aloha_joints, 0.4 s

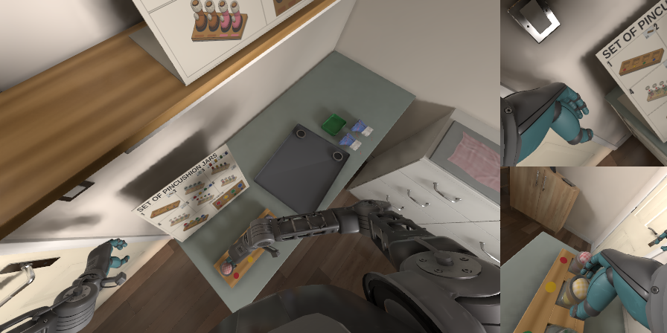R joints 15 32 -79 117 41 -56 -35, 151 41 90, 0 0 -100, -31 95 0, 65, tips 15 7 124, 24 87 125, 6 86 126, -10 41 62. L joints -23 117 -41 138 -12 -45 134, 296 429 209, 0 2 -100, -96 -28 -1, 29, tips 15 -25 124, 24 -69 125, 6 -69 126, -10 -40 66. Torso joints 614. Base. Head -19 69. Camera 213 -18 872, 34 -12 -93, -33 -94 0
[-0.399, 2.051, -0.715, 2.409, -0.214, -0.778, 2.338, 0.30, 0.015, -0.025, 0.124, 0.024, -0.069, 0.125, 0.006, -0.069, 0.126, -0.010, -0.040, 0.066, 0.270, 0.563, -1.387, 2.039, 0.714, -0.976, -0.609, 0.67, 0.015, 0.007, 0.124, 0.024, 0.087, 0.125, 0.006, 0.086, 0.126, -0.010, 0.041, 0.062, 0.614, 0.000, 0.000, 0.000, -0.335, 1.199]

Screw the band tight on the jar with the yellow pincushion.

[-0.399, 2.051, -0.715, 2.409, -0.215, -0.778, 2.338, 0.31, 0.015, -0.025, 0.124, 0.023, -0.069, 0.126, 0.006, -0.069, 0.126, -0.010, -0.040, 0.066, 0.268, 0.562, -1.389, 2.036, 0.711, -0.973, -0.610, 0.67, 0.015, 0.007, 0.125, 0.024, 0.087, 0.125, 0.006, 0.087, 0.126, -0.010, 0.041, 0.066, 0.614, 0.000, 0.000, 0.000, -0.334, 1.199]
